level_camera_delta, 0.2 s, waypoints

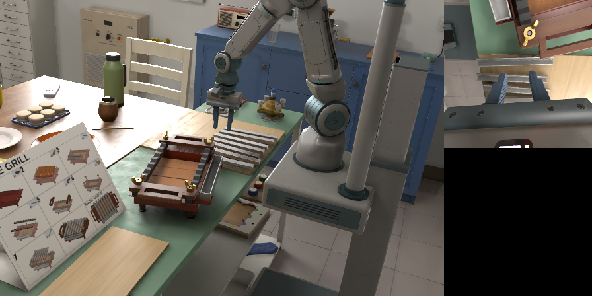R 50 641 1535, 0 100 0, -96 0 29, 36. Base. Camera 802, 3 43 90, 100 -7 0

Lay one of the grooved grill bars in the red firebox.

R506504509500479500500 B500500500
